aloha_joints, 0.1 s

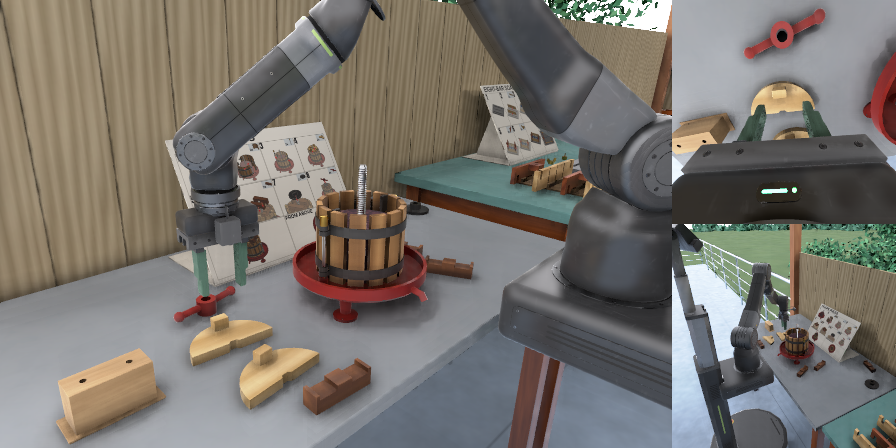R joints -48 57 73 0 51 -124, 497 384 97, 0 0 -100, -14 -99 0, 50. Torso joints 491. Base. Camera -105 741 440, 67 -67 -34, -70 -71 2
[-0.832, 0.988, 1.274, -0.001, 0.882, -2.171, 0.46, 0.491, 0.000, 0.000, 0.000]

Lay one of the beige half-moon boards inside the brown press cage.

[-0.839, 1.045, 1.250, 0.003, 0.848, -2.199, 0.46, 0.491, 0.000, 0.000, 0.000]
